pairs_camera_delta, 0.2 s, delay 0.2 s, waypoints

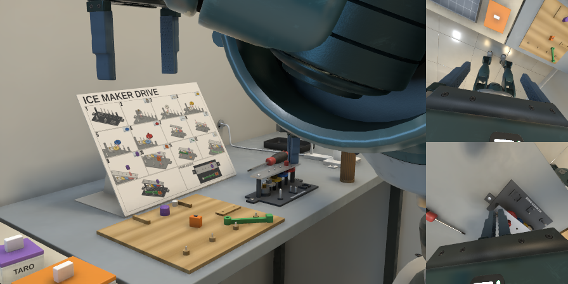R 216 45 1224, 1 98 22, 22 21 -95, 8. L -89 -93 557, 1 98 21, 51 -19 84, 110. Base. Camera 1226, -1 -98 -21

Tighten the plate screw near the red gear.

R: position x=-1 y=+0 z=-1 rotation rx=+0.6 ry=+51.3 rz=+11.3 grip=-8 | L: position x=+0 y=+0 z=+0 | base forward=-1 left=+0 turn_left=+0.0
